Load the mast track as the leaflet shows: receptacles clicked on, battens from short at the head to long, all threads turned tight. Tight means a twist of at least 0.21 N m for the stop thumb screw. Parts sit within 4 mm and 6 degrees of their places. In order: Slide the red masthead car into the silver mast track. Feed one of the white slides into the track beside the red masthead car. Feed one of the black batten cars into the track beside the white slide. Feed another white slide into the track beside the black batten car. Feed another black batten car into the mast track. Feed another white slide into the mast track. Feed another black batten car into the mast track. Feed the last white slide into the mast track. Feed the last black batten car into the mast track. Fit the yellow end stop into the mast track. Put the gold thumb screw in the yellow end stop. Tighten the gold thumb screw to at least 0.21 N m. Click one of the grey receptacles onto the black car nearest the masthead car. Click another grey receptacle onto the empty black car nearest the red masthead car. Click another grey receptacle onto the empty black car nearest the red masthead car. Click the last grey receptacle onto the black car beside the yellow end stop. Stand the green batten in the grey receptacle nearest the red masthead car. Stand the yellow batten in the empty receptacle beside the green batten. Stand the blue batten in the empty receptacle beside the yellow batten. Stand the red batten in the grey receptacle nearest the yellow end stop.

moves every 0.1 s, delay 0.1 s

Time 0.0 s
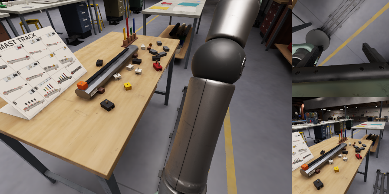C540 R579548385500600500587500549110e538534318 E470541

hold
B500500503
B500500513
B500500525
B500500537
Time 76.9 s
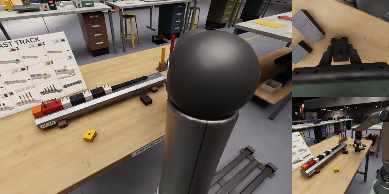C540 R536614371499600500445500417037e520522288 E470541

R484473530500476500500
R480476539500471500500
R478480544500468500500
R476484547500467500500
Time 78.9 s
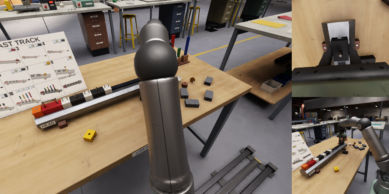C540 R509602414499600500551500414037e507537324 E470541

R473500484
R465500480
R460500476
R458500475
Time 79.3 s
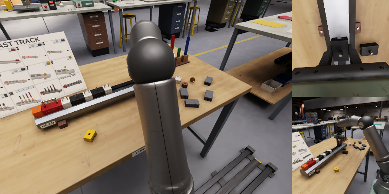C540 R497602407500600500551500414037e504534318 E470541

R458500475499500500500
R457500475
R458500475
R463500478
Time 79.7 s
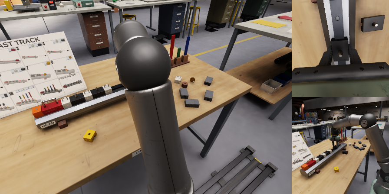C540 R478602396500600499551500414037e500531310 E470541

R471500483
R482500489
R491500494
R497500498
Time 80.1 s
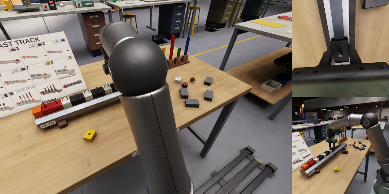C540 R467602389500600500551500414037e498530306 E470541

R499500500
hold
hold
R500500500500500500518
hold
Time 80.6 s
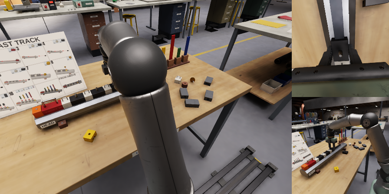C540 R466602389500600499551500414037e498530306 E470541

hold
hold
R501499500
R501493500
R503485502500502500504
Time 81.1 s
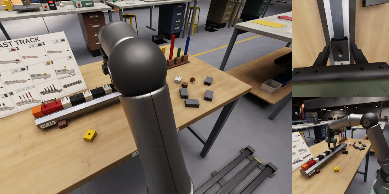C540 R467602389500600499551500414055e498530306 E470541

R512476506500506500500
R524470510500511500500
R537474516500515500500
R547483521500518500500
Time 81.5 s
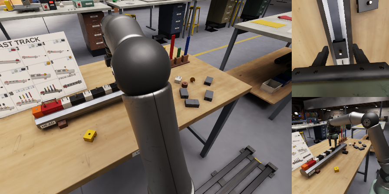C540 R472592392500600500543500410059e500529306 E470541

R554492524500520500500
R558497524500520500500
R559501525500520499500
R557504525500519499500
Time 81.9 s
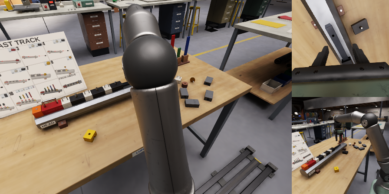C540 R495587401499600500515500401059e504531312 E470541

R557506525500518500500
R558508525501518500500
R556511524501518500500
R553513523500518500500
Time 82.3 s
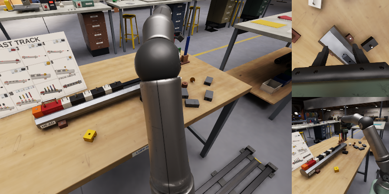C540 R524590414500600500483500402059e511538326 E470541

R551516522500517499500
R547519521500515499500
R535518515501511500500
R522515509501507500500
